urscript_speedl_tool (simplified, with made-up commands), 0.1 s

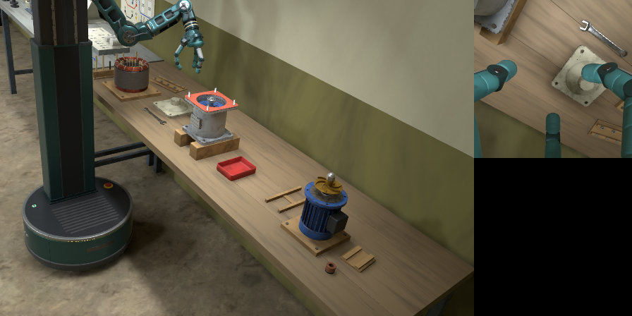R -107 716 1939, 0 100 -10, -68 7 73, 77, tips 0 -52 153, 38 22 153, -39 23 153. Base. Camera 986, 7 51 86, 99 -13 0

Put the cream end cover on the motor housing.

speedl(in_tool([-0.086, 0.195, 0.153, -0.09, -0.09, -0.22]), a=5)
rq_move(138)
set_thumb([0.000, 0.000, 0.000])
set_index([-0.015, -0.011, -0.005])
set_middle([0.013, -0.007, -0.005])
set_base([0.000, 0.000, 0.00])
